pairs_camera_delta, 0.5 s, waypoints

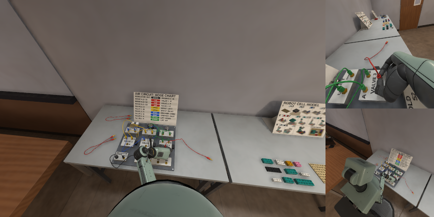R 22 302 888, 13 6 99, 94 31 -14, 1, tips 20 41 129, 24 68 131, 8 54 76, -13 52 67. Base. Head 3 44. Camera 889, 0 -72 -70

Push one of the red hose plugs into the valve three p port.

position x=-2 y=+7 z=+6 rotation rx=+0.0 ry=+0.0 rz=+0.0 grip=-1 thumb thumb_x=+3 thumb_y=+20 thumb_z=-10 index index_x=+4 index_y=-19 index_z=-12 middle middle_x=+0 middle_y=-1 middle_z=+1 ring ring_x=+0 ring_y=-1 ring_z=+1 | base forward=+0 left=+0 turn_left=+0.0
